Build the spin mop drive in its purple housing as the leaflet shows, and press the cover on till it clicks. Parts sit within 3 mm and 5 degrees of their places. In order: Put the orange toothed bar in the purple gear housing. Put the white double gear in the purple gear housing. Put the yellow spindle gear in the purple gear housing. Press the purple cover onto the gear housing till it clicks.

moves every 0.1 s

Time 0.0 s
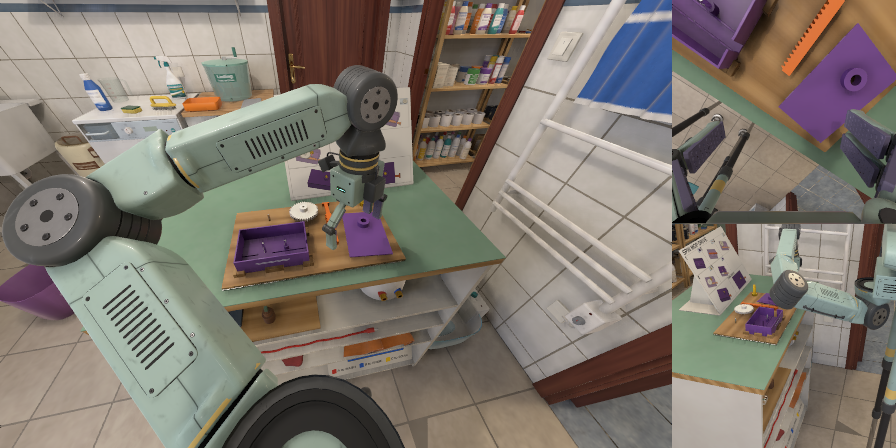C542 R507578336500600501567500575120e429542298

R500500500500500500489
R497499505500503500500
R493498514500508500478
R489498521500511500500
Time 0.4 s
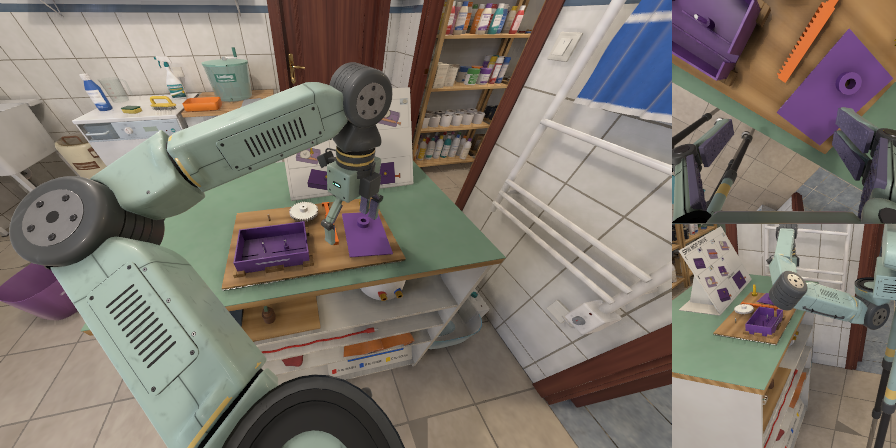C542 R505578339500600501572500570102e429543299

R488497523500513500479
R488496522500513500500e501504504
R489497522500513500484e502496500
R489498522500513500500e502495499
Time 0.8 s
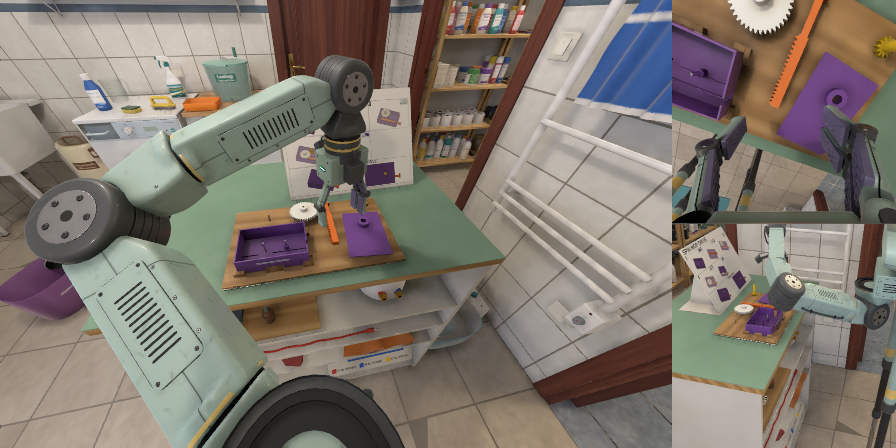C542 R500577349500600500584500555079e429544300

R489499522500512500480
R490501520501512500500
R491504517501513500484e501504504
R492508514501513500500e500502501
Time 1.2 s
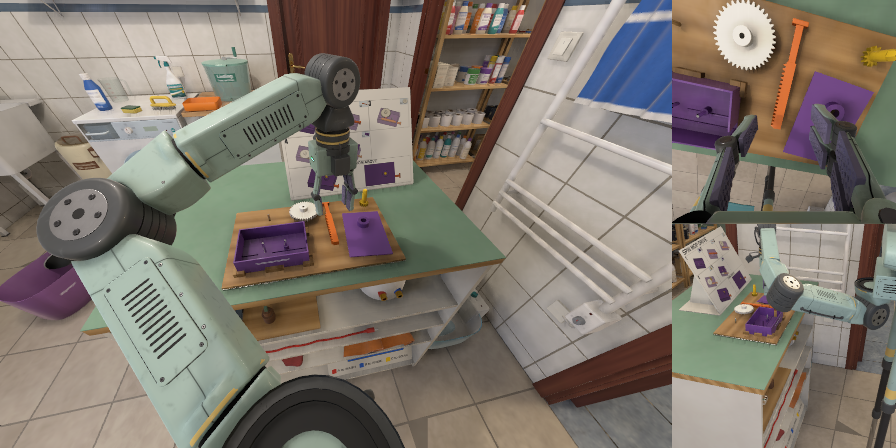C542 R496577357500600500592500539056e430545302

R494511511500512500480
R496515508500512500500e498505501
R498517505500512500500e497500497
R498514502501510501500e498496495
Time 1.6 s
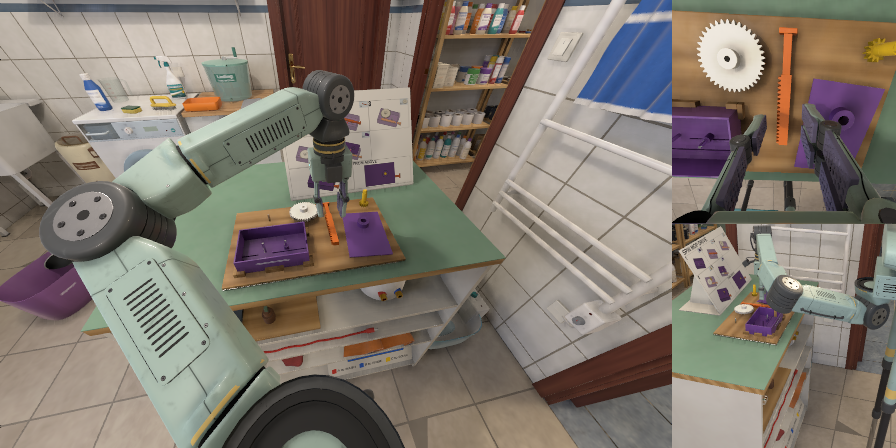C542 R495584360500600500598500522039e430546302

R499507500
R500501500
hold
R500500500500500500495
